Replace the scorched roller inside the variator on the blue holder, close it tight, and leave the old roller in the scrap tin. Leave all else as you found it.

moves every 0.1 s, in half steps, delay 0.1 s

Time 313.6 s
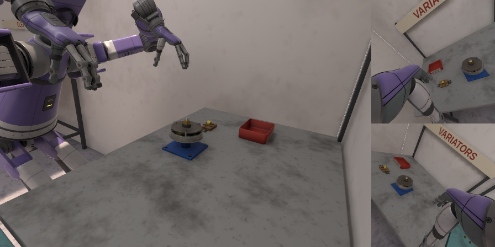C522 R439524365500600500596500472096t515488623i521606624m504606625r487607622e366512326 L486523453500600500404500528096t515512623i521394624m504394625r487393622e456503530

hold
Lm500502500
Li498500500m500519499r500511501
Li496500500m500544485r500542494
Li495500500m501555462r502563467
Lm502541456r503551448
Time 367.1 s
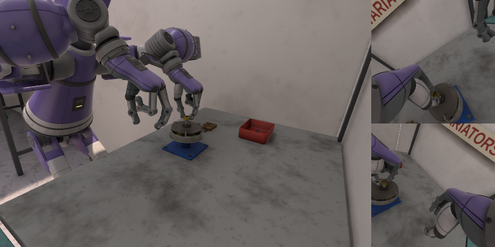C522 R481542354500600500597500475038t515520624i524573626m506573626r490541566e388510333 L504554397500600500410500544004t515466624i515438625m506455563r490457556e505509480

L500510500
hold
hold
L500502500500516500500
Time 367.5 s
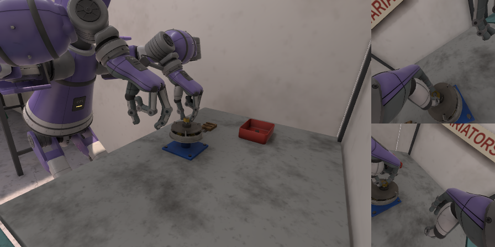C522 R481542354500600500597500475038t515520624i524573626m506573626r490541566e388510333 L504555397501600500410501544004t516466624i515438625m506455563r490457556e505510480

L500502502500534500500
L500504502500554500500e505510544
L502504500502564500500
L502502500502570500500
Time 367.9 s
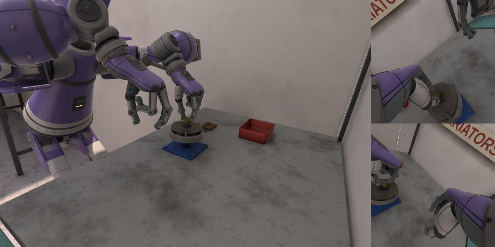C522 R481542354500600500597500475038t515520624i524573626m506573626r490541566e388510333 L504555397501600500426501567004t516466624i515438625m506455563r490457556e506511485

L502504500500570502500
L502504500500570502500e501514537
L502502500500570500500
L502502500500560500500
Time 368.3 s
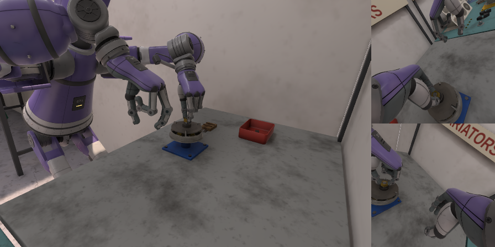C522 R481542354500600500597500475038t515520624i524573626m506573626r490541566e388509333 L504555397501600500466500594004t516466624i515438625m506455563r490457556e506514493

L500504500498548500500t501485495i502514496
L500502500498528500500t500495499i501505499
L500502500500512500500t500501500i500499500
Li500499500
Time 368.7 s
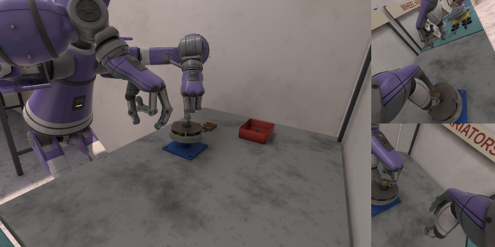C522 R481542354500600500597500475038t515520624i524573626m506573626r490541566e388509333 L504555397501600499493501600006t516467625i515436625m506455563r490457556e506517495

L502504500t500502500i500499500
L512502499500500502500t500502500i500498500
L523498501t500503500i500498500
L519498512
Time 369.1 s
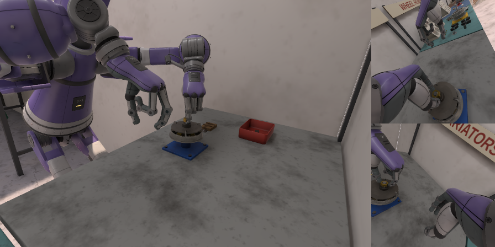C522 R481542354500600500597500475038t515520624i524573626m506573626r490541566e388509333 L506555397500600500494500600009t516469625i515434625m506455563r490457556e506517495

L501498522t500503500i500501500m500500502r500501503
L471500517i500501500m500503504r500503506
L449500500t499502500m500501507r500503507e500490498
L454500472r500501505e502488473
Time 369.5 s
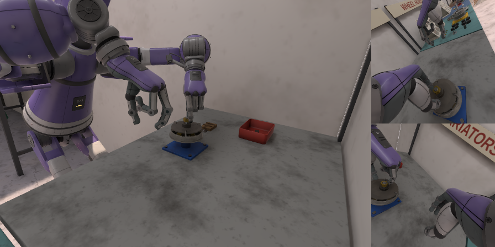C522 R482543354500600500597500475038t515520624i524573626m506573626r490541566e388510333 L503555399500600500493500600015t516472625i514427626m506458567r490459561e506517497

L483500455i502509499
L526500465m500500502r500500502
L551504491i500501500m500500502
L544500526i499499500m500500502r500500502
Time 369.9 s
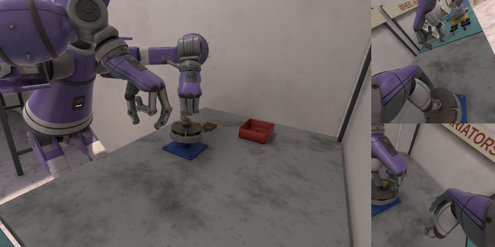C522 R481542354500600500597500475038t515520624i524573626m506573626r490541566e388509333 L503555393500600500494500600015t521476625i516435626m506457571r490459564e507516491

L517502545t492494499m500500502r500500501
L473502533500500500500t497496499m500500502
L449498509t500499500
L454500474i501504499r500500501e502490473
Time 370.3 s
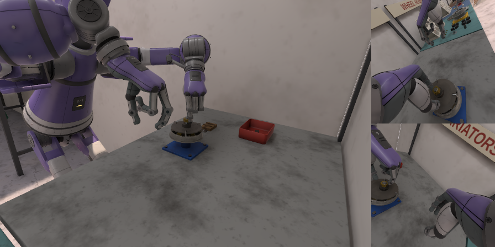C522 R482543354500600500597500475038t515520624i524573626m506573626r490541566e388509333 L503555399500600500493500600016t514472624i514427627m506457573r490459565e506517497

L485500456i502509498e502488458
L529500466i500504499m500499501
L553502491i500501500
L544500526
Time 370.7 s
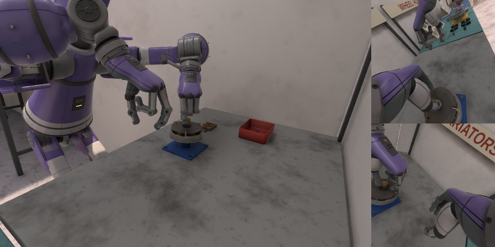C522 R481542354500600500597500475038t515520624i524573626m506573626r490541566e388509333 L505555393500600501494499600018t521478626i515435625m506456574r490459566e507516491

L517502545t493494498i500499500
L473502533t497496499
L446500507t500499500
L453500475
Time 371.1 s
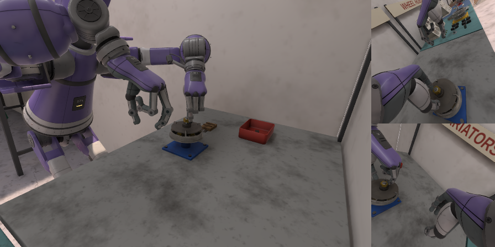C522 R482543354500600500597500475038t515520624i524573626m506573626r490541566e388509333 L503555399500600500493500600016t514472624i514427626m506456574r490459566e506517497

L483500457i501508499
L529500466
L553502491i500501500
L544500526e499502529
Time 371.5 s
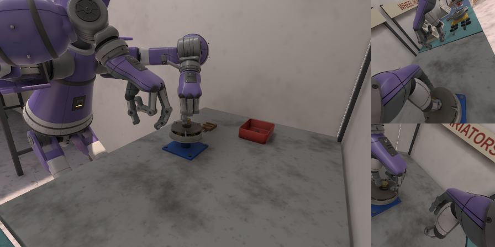C522 R481542354500600500597500475038t515520624i524573626m506573626r490541566e388509333 L504555393500600501494499600017t522478625i515434625m506456574r490459566e507517491

L519502545t492494498e497496546
L473500533t496496499
L448500507t499499499
L454500474t501501500
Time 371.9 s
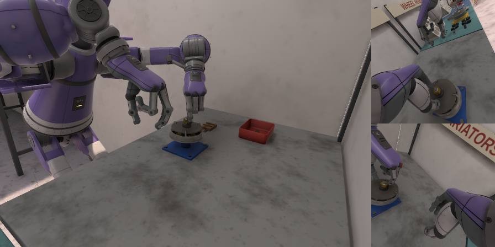C522 R482543354500600500597500475038t515520624i524573626m506573626r490541566e388509333 L503556399500600500493500600015t514472624i514427626m506456574r490459566e506516497

L485502456i501508499
L527500467i500503500
L552502493i500501500
L544500526t497499500
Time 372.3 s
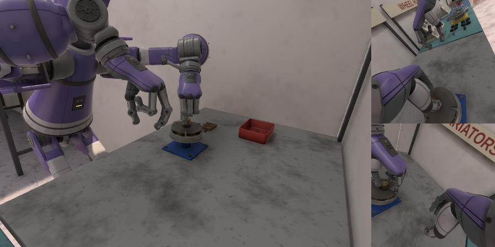C522 R481542354500600500597500475038t515520624i524573626m506573626r490541566e388509333 L504556393500600501494499600018t522478625i515434625m506456574r490459566e507517491

L519500545t492494500
L473500533t497496500
L446500507t500499500e499488511
L454502474e502490473
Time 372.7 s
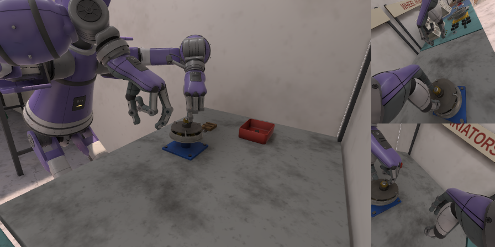C522 R482543354500600500597500475038t515520624i524573626m506573626r490541566e388509333 L503556399500600500493500600016t514472625i514427626m506456574r490459566e506517497

L483502457i501508499e502494458
L527500467
L553500491i500501500
L544502526i500499500
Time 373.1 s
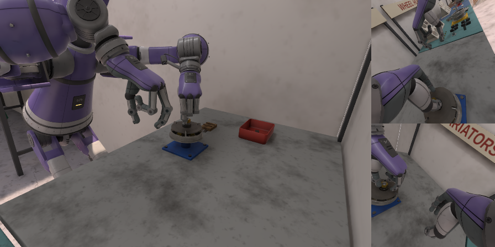C522 R481543354500600500597500475038t515520624i524573626m506573626r490541566e388509333 L504556393500600501494499600018t522478625i515434625m506456574r490459566e506516491

L519502545t492494499i500499500
L473502533
L447500509t500499500
L453500475
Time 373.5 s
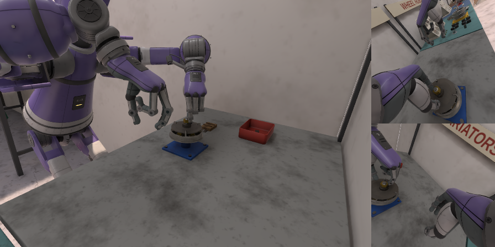C522 R482543354500600500597500475038t515520624i524573626m506573626r490541566e388509333 L505556399500600500493500600016t514472624i514427626m506456574r490459566e506517497

L483500457i502508499
L529500466i500503500
L553502489e501496494
L545500514e500500516
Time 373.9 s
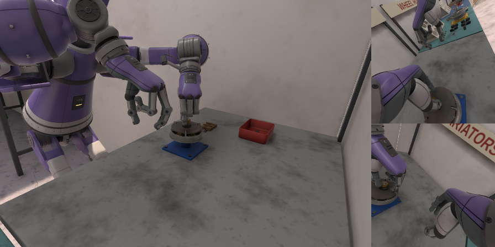C522 R481542354500600500597500475038t515520624i524573626m506573626r490541566e388509333 L504556393499600501494499600018t522478625i515434626m506456574r490459566e507517491

L524500523t492494499e499502523
L504500517t495494499
Lt499499500
hold
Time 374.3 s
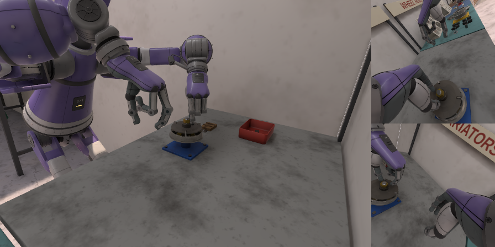C522 R481542354500600500597500475038t515520624i524573626m506573626r490541566e388509333 L507556397500600500493500600012t514472625i515434626m506456574r490459566e506517494

Lt501501500
L500500502
L499500513
L495500522
L471500517
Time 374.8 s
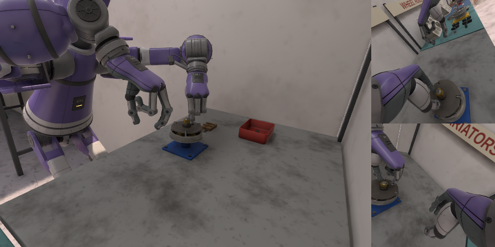C522 R481543354500600500597500475038t515520624i524573626m506573626r490541566e388509333 L507556398500600500493500600013t515473625i515434626m506456574r490459566e506517497

L449500500
L454502472i501504499
L483502457i502509498
L527500467
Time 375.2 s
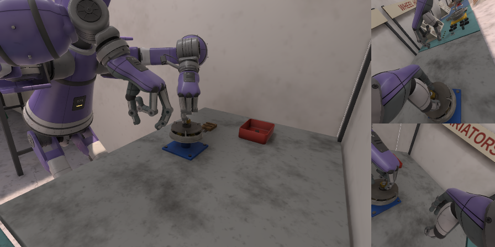C522 R481542354500600500597500475038t515520624i524573626m506573626r490541566e388509333 L500556396500600500493500600013t515473625i515433626m506456574r490459566e507517493

L553500491i500501500
L544500526i500499500e499502529
L517502545t494494499e497498546
L473500533i499499500e497496538
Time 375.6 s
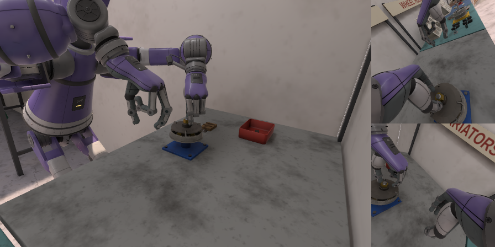C522 R481543354500600500597500475038t515520624i524573626m506573626r490541566e388509333 L507556397500600500493500600014t515474625i516434625m506456574r490459566e506517496

L446498507e499492511
L453502475
L485502456i501509499
L529502466t501500500i501504500
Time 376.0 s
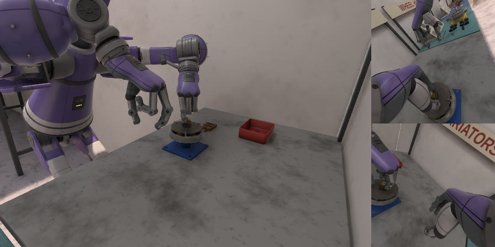C522 R481542354500600500597500475038t515520624i524573626m506573626r490541566e388509333 L500556396500600500493500600014t514473624i515432625m506456574r490459566e506516493

L553500491i500501500
L544500526
L517500543t493494499
L473500533
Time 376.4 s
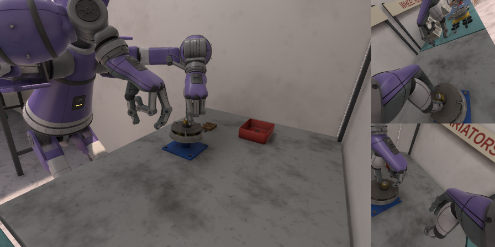C522 R481542354500600500597500475038t515520624i524573626m506573626r490541566e388509333 L507556395500600500493500600015t517475625i515434625m506456574r490459566e507517493

L448500507t499499500
L453500475
L483502457t501500500i502508499e503494454
L529500466e502496467
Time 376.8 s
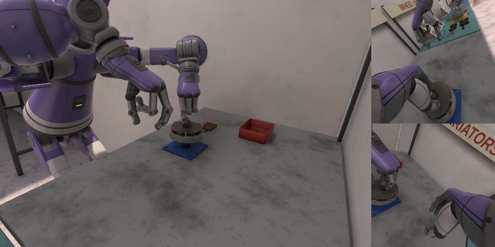C522 R481542354500600500597500475038t515520624i524573626m506573626r490541566e388509333 L500556397500600500493500600014t514473625i514431626m506456574r490459566e506517495

L553502491i500501500e501502494
L544498526e498500527
L517500545t493494499
L473502533
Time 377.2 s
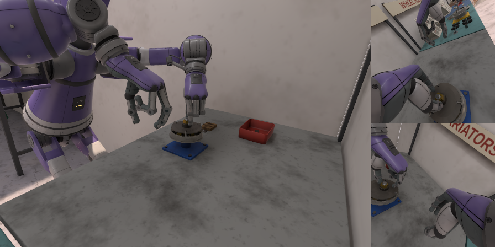C522 R481542354500600500597500475038t515520624i524573626m506573626r490541566e388509333 L507556395500600500493500600015t517475625i515434626m506456574r490459566e507517493

L447500509t499499500
L453500475
L485502456t501500500i502508499
L529500466
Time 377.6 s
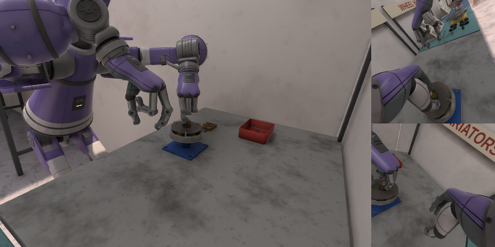C522 R481542354500600500597500475038t515520624i524573626m506573626r490541566e388509333 L500556396500600500493500600013t514472625i515433626m506456574r490459566e507517493

L554502493i500501500
L544500526i499500500
L517500545t492494499
L473500533
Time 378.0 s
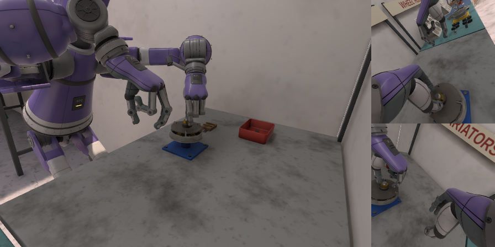C522 R481542354500600500597500475038t515520624i524573626m506573626r490541566e388509333 L507557397500600500493500600014t516474625i515434626m506456574r490459566e506518496

L449500509t499499500e499488511
L453500475i501503499
L483500457t501501500i502508498
L526500465
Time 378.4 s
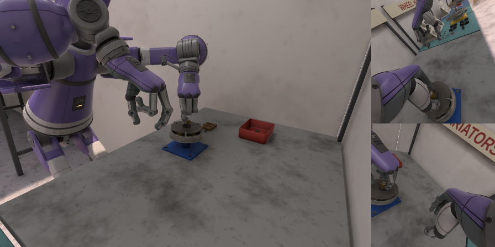C522 R481542354500600500597500475038t515520624i524573626m506573626r490541566e388509333 L500557396500600500493500600013t514472625i515433626m506456574r490459566e507516493

L553502491i500501500
L544500526
L517500545t493494499i499499501
L474502535
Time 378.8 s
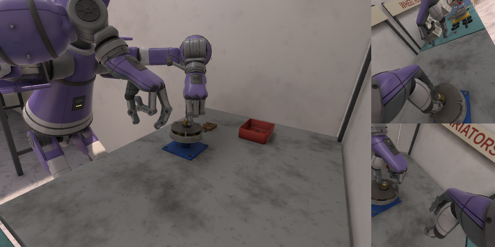C522 R481542354500600500597500475038t515520624i524573626m506573626r490541566e388509333 L507556395500600500493500600016t517476625i516434625m506456574r490459566e507517493

L449500509t500499500
L454500474i501504499
L483500455i502509498
L526500465e502496465
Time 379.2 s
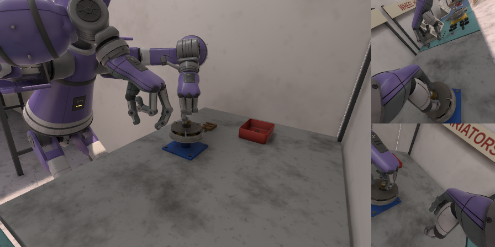C522 R481542354500600500597500475038t515520624i524573626m506573626r490541566e388509333 L500556396500600500493500600014t515473625i515432626m506456574r490459566e507517492

L553502491i500501500e500496492
L545500514i499499500
L525502525t490496499
L494502516t491494498
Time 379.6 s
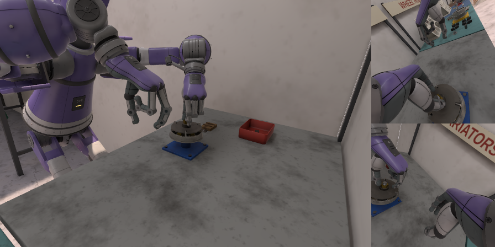C522 R481542354500600500597500475038t515520624i524573626m506573626r490541566e388509333 L507556395500600500493500600015t518475625i515434625m506456574r490459566e507517493

L475500506t498498499
L477498499
Lt502501501
hold
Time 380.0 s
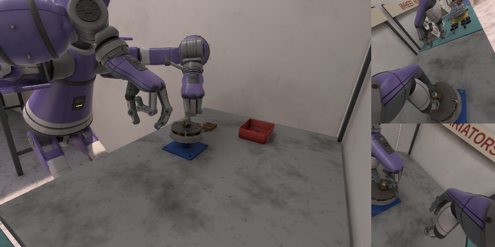C522 R481542354500600500597500475038t515520624i524573626m506573626r490541566e388509333 L504557396500600500493500600012t514472624i515434625m506456574r490459566e506517494

hold
L500502500500514500500
L500502498500528500500t500496500i500501501
L500502500500524500500t500494500i500503501
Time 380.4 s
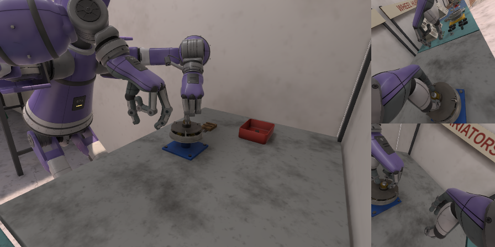C522 R481542354500600500597500475038t515520624i524573626m506573626r490541566e388509333 L504557396500600500503500600012t515472625i515434625m506456574r490459566e507518494

L500502500500514500500t500494500i501504500
Lt500497500i501507500
Lt500500499i501507500
Lt500492498i501507498
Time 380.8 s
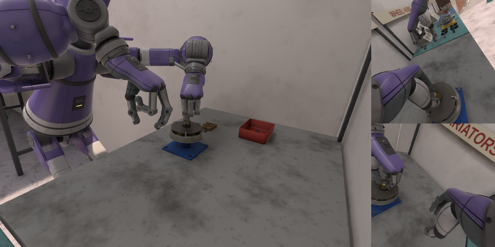C522 R481542354500600500597500475038t515520624i524573626m506573626r490541566e388509333 L504557396500600500509500600007t515469625i516438626m506456574r490459566e507519493

Lt502475491i503521491m500500497r500500498
L500502502500502500500t504462482i506533482r500500497
L500500500500508500500t505458478i508537479m500500497
L500500500500514500500i508537478m500500497r500500497
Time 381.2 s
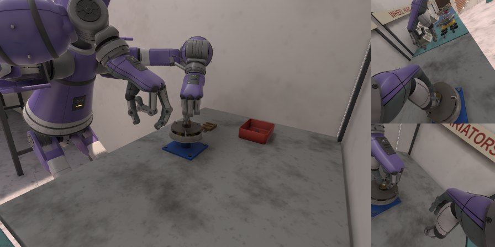C522 R481542354500600500597500475038t515520624i524573626m506573626r490541566e388509333 L504557396500600500510500599004t516466624i516439625m506456572r490459564e507519493

L500500500500520500500m500500497r500500497
L500500500500524500500m500500497
L500500500500528500500m500500497r500500497
L498500500500528500500
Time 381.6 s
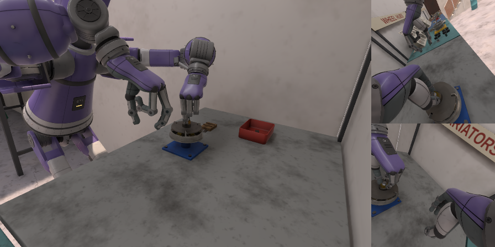C522 R481543354500600500597500475038t515520624i524573626m506573626r490541566e388509333 L504557396500600500525500597004t518466624i515439625m506456568r490459561e507520492

L498500500500528502500m500500497r500499497
L498500500500528502500
L498500500500530500500t500460479i508538478m500500497r500499498e501500477
L496500501500530500500
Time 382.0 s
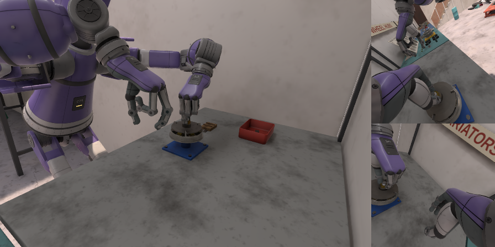C522 R481543354500600500597500475038t515520624i524573626m506573626r490541566e388509333 L504557396500600500543501590003t520466624i515439625m507456565r490458557e507522489

L496500501502528500500t498461479m500499498r500499499
L496500501502528500500
L496500501500528500500
L496500501500530500500
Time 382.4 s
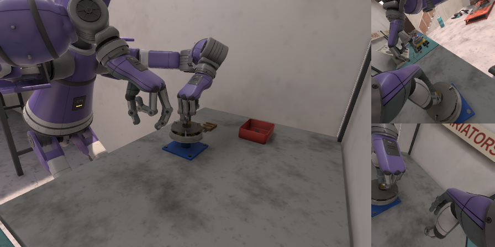C522 R481543354500600500597500475038t515520624i524573626m506573626r490541566e388509333 L504557396500600499562500578004t520466624i515439625m507455563r490457556e507523484

L496500501502530500500
L496500501502528500500t497461479
L496500501500528502500
L497500503500528502500
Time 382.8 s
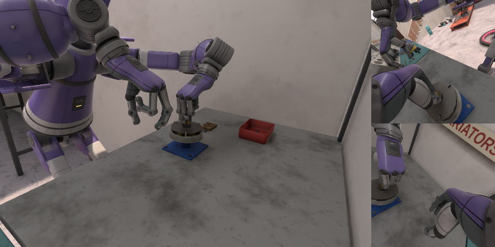C522 R481543354500600500597500475038t515520624i524573626m506573626r490541566e388509333 L504557396500600499576501565004t521466624i515439625m507455563r490457556e506523478

L497500503502524500500
L496500501502516500500t495461479i508539477
L497500503502512500500
L497500503500510500500e499494494
